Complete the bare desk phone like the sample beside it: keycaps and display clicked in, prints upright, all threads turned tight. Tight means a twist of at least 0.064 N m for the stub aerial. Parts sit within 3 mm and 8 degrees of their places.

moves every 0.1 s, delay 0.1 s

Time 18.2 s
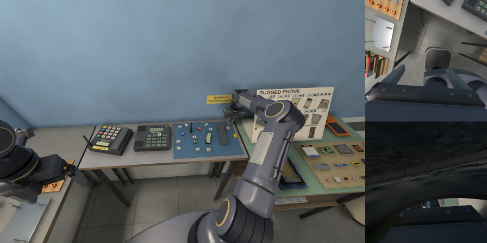C546 R576673415501599514600500494014e581583334 L418606286500600500594500535110e417540208

hold
R500495499
R499490498
R492479497500502500500
R481465494500506500500
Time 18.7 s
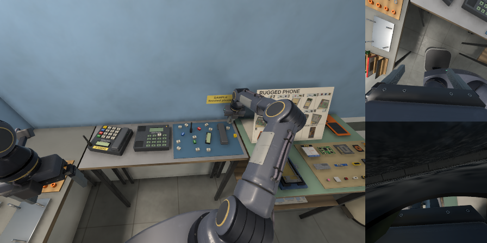C546 R575669414501599514600500493014e581581333 L418606286500600500594500535110e417540208

R465453490500512500500
R448450486500518500500e477465490
R437459483499521500500e472470493
R436473482499522500500e470478497
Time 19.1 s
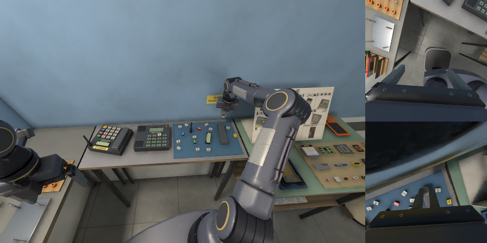C546 R556650410504599514595500470014e572567330 L418606286500600500594500535110e417540208

R435486483500522500500e469485501
R433494482500523500500
R432498482500523500500
R434499482500523500500
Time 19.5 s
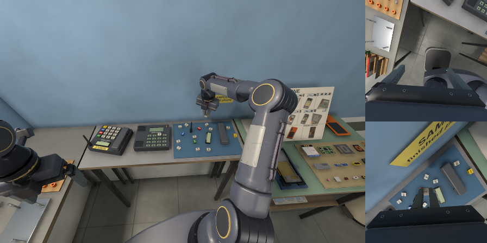C546 R528646403509599511581500441014e558561331 L418606286500600500594500535110e417540208

R435500482500523501500
R433500482500524501500e461504509
R434500482500523500500e459507509
R434499482500523500500
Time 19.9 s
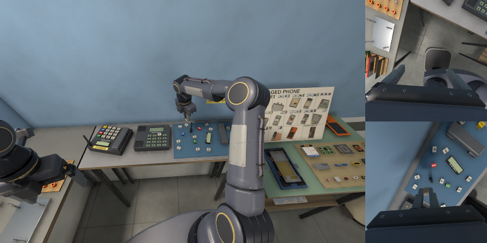C546 R501647395512599508557500418014e541562334 L418606286500600500594500535110e417540208

R433499481500523501500
R434499482501523501500
R435500482501522500500
R437500483500522500500
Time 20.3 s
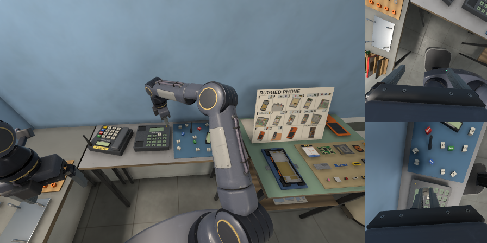C546 R473647388514599504527500404014e521567335 L418606286500600500594500535110e417540208

R445502485500519501500e457523499
R458507488500515501500e467523500
R477515493500509500500
R490525496
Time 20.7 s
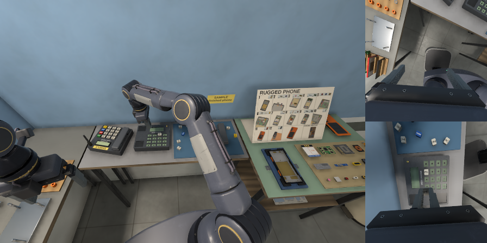C546 R455650383514599501506500400014e506576334 L418606286500600500594500535110e418540208

R498526499
R501520500
R502510500
hold
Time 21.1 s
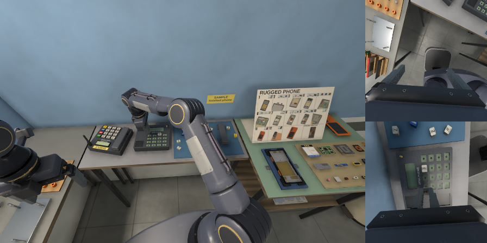C546 R454658383514599500505500400014e505579336 L418606286500600500594500535110e417540208

hold
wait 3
R502500499
hold
hold
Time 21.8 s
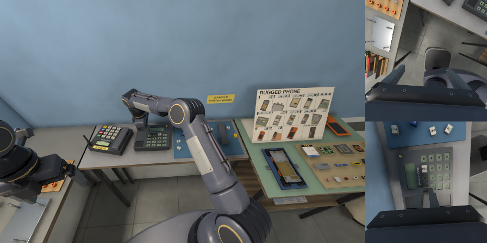C546 R454659383514599501505500400014e505579336 L418606286500600500594500535110e417540208

hold
R501505500
R501511500
R501512500500501500500
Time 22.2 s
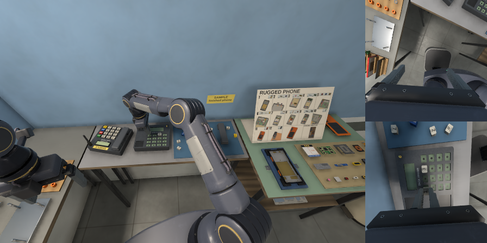C546 R454662383514599501505500400014e505580336 L418606286500600500594500535110e417540208

R501509499
R501506499
R501505499
R501503500
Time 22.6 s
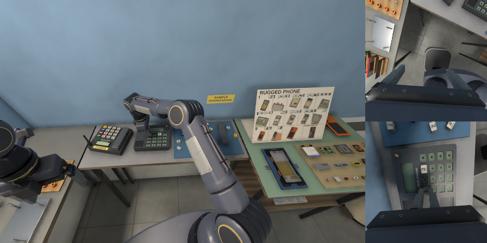C546 R454664383514599500504500400014e504581337 L418606286500600500594500535110e417540208

R501502500
hold
R501500499
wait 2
R501503499
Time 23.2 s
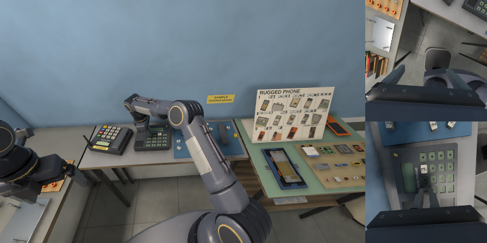C546 R454665383514599500504500400014e504582337 L418606286500600500594500535110e417540208

R501506499
R501510499
R501512499
R501510499
R501505500
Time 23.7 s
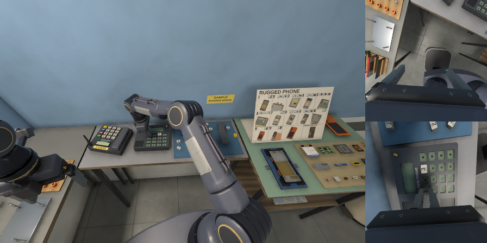C546 R454666384514599501504500400014e503582337 L418606286500600500594500535110e417540209

R501501500
R501498499
hold
hold
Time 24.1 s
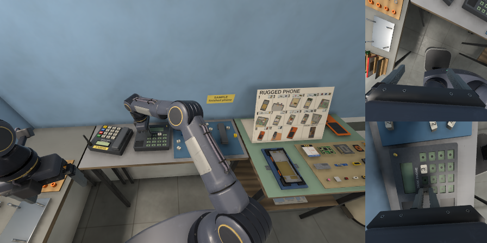C546 R454665383514599500504500400014e504582337 L418606286500600500594500535110e417540208

hold
R501497500
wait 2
R501499499
hold
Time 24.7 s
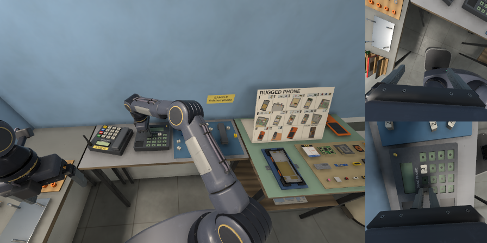C546 R454665383514599500504500400014e504582337 L418606286500600500594500535110e417540208

hold
hold
R501499499500500500521
hold
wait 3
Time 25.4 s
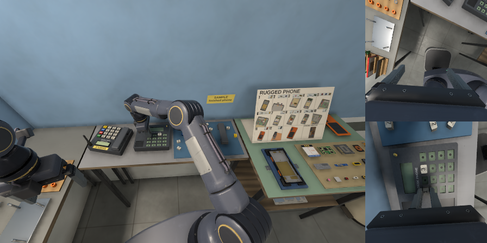C546 R454665383514599500504500400033e504582337 L418606286500600500594500535110e417540208

hold
hold
R501494500
R502488500
R509487503500500501500
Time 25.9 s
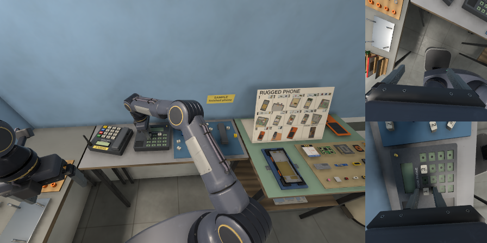C546 R454663383514599500504500400035e504581336 L418606286500600500594500535110e417540208

R519491507500500502500
R534495515500501503500
R547497522500501504500
R555499525500502505500
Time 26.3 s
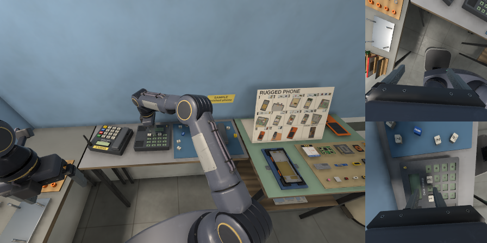C546 R467661389510599500504500400035e514576338 L418606286500600500594500535110e417540208

R559499526500502506500e546493509
R557499525500502506500e544497508
R554499524500501505500e539501507
R542499519500501504500
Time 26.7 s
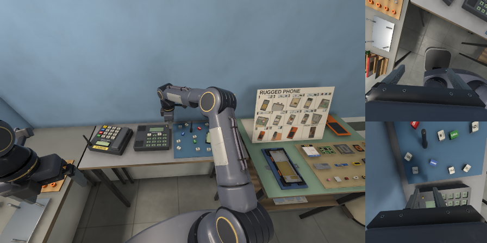C546 R490661400502600500501500400035e532573341 L418606286500600500594500535110e417540208

R528500513
R514504506
R505510501
R501512499500500500500
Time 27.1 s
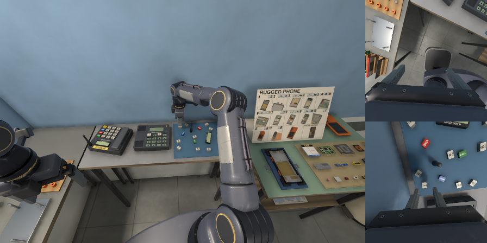C546 R497663404500600500501500400035e537575342 L418606286500600500594500535110e417540208

R501511499
R501507499
hold
hold
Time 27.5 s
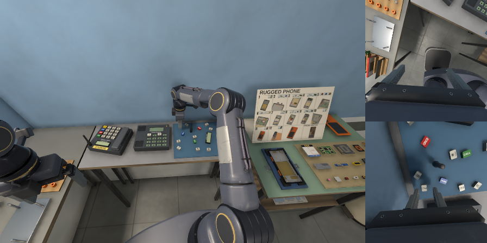C546 R498666404500600500500500400035e537576343 L418606286500600500594500535110e417540208

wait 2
R500505500
R501511500
R501513500
R501510499
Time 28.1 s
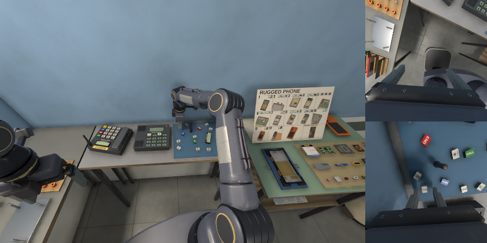C546 R498670404500600500500500400035e536578344 L418606286500600500594500535110e417540208

R500507499
R500504499
hold
hold
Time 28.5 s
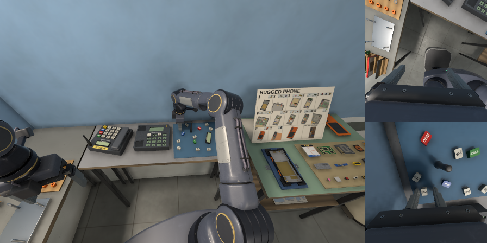C546 R498672404500600500500500400035e536579344 L418606286500600500594500535110e417540208

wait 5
R500500499500500500465
hold
hold
hold
hold
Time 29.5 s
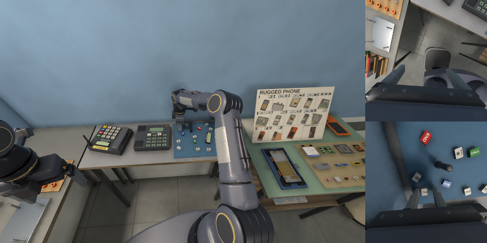C546 R498672404500600500500500400022e536579344 L418606286500600500594500535110e417540208

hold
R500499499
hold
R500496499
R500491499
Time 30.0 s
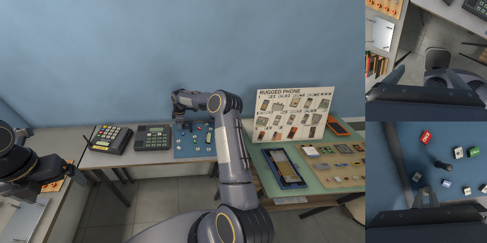C546 R497672404500600500500500400014e536579344 L418606286500600500594500535110e417540208

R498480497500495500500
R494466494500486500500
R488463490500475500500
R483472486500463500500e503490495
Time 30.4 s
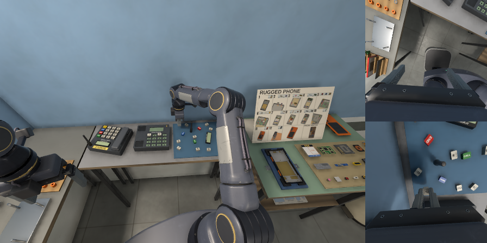C546 R495660402500600500519500402015e536573341 L418606286500600500594500535110e417540208

R478484483500454500500
R478493483500451500500
R476498482500450500500
R477500481500450500500
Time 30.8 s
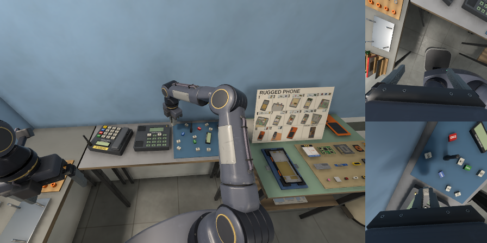C546 R485657395500600500577500437014e536572341 L418606286500600500594500535110e417540208

R477500482500450500500e497505503
R477499482500450500500e497507504
R478499482499451500500
R478500481499451500500
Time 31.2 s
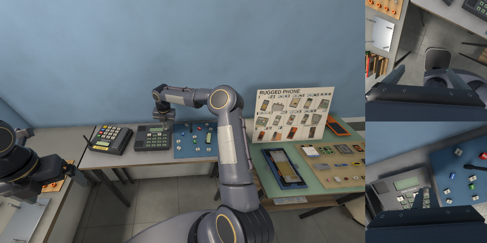C546 R476657388500600500600500503014e534574342 L418606286500600500594500535110e417540208

R476500481500449500500
R477499483500450500500
R477499482500450500500
R477499482500450501500e492510504
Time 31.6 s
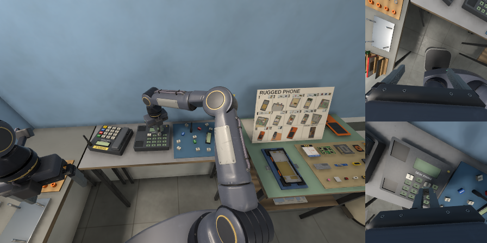C546 R466657380500600500572500569014e530576342 L418606286500600500594500535110e417540208

R478499482500451501500e491510504
R479500483500452500500e489510503
R480499484500457500500e488508502
R486499489500469500500e491507502
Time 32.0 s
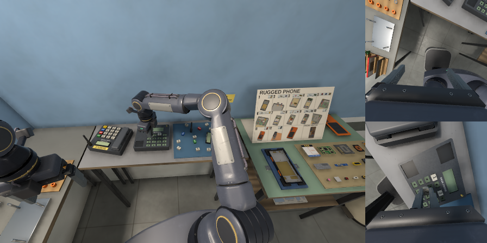C546 R456656374500600500513500599014e527580344 L418606286500600500594500535110e417540208

R492499493500481500500
R497500496500491500500
R500502498
R501505499
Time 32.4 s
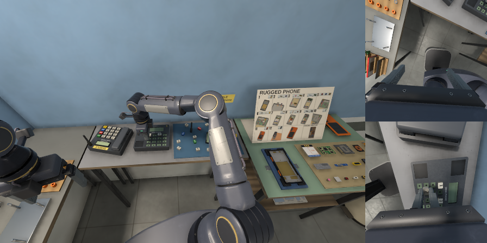C546 R454657372500600500495500600014e525581344 L418606286500600500594500535110e417540208

R501506500
hold
hold
R501499499
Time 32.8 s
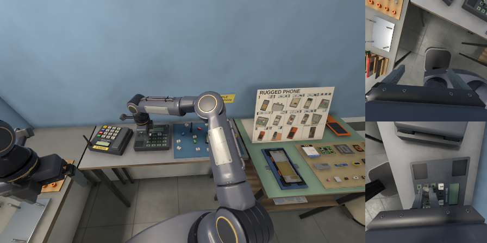C546 R454659372500600500496500600014e525581344 L418606286500600500594500535110e417540208

hold
R501502499
R502508499
R502512499
R501510499
R501508499
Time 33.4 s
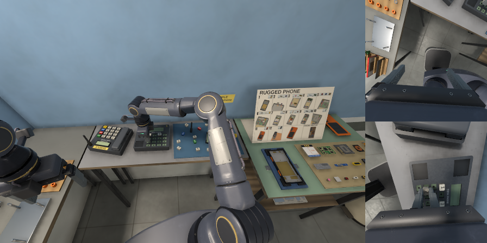C546 R454662372500600500496500600014e525583345 L418606286500600500594500535110e417540208

R501506500
R501504500
R500502499
R501501499
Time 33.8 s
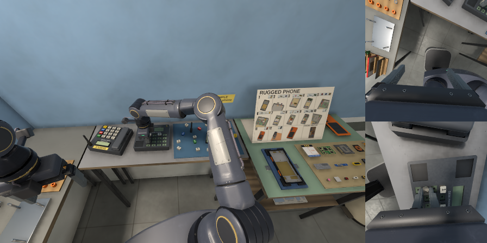C546 R454665372500600500496500600014e525584345 L418606286500600500594500535110e417540208

hold
hold
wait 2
R500503499
R500506499
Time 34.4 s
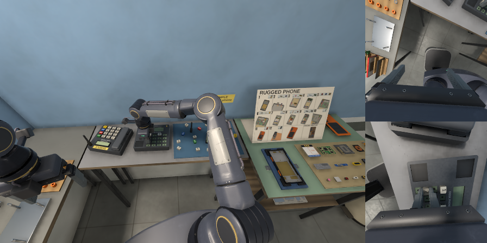C546 R455665372500600500496500600014e525584345 L418606286500600500594500535110e417540208

R501509499
R501511499
R501508499
R501505499
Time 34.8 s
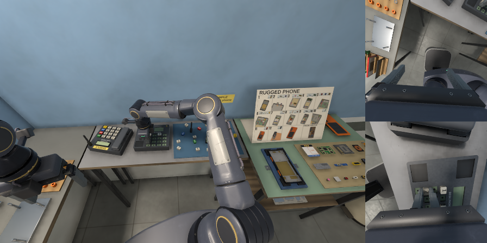C546 R454666373500600500496500600014e524584346 L418606286500600500594500535110e417540209

R501501499
R501498499
R501497499
hold
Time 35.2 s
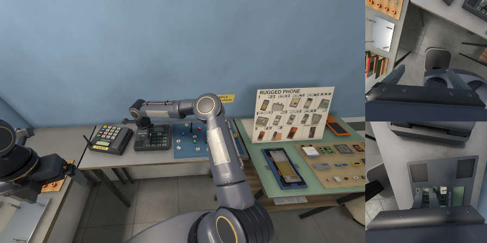C546 R454665372500600500496500600014e524584345 L418606286500600500594500535110e417540208

hold
hold
R501499499
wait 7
R501499499500500500516
hold
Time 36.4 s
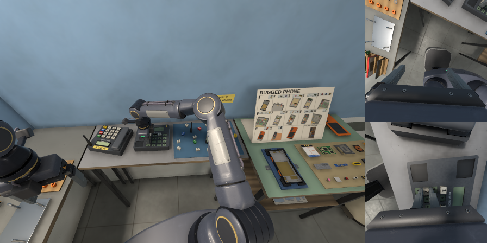C546 R454666372500600500496500600014e525584345 L418606286500600500594500535110e417540208

hold
hold
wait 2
R501498500
R501492499
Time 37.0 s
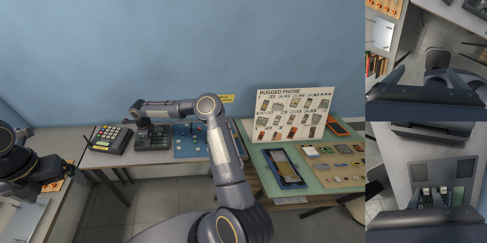C546 R454665372500600500496500600030e524584345 L418606286500600500594500535110e417540208

R504486500500502500500
R513487501500507500500
R527492504500515500500
R544496508500526500500
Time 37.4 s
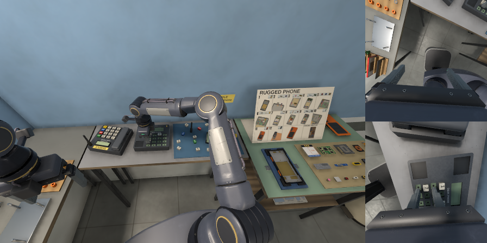C546 R458661372500600500502500600030e529580344 L418606286500600500594500535110e417540208

R557498511500534500500
R564499513500538500500e546483492
R565499512500539500500e545485490
R566500512500540500500
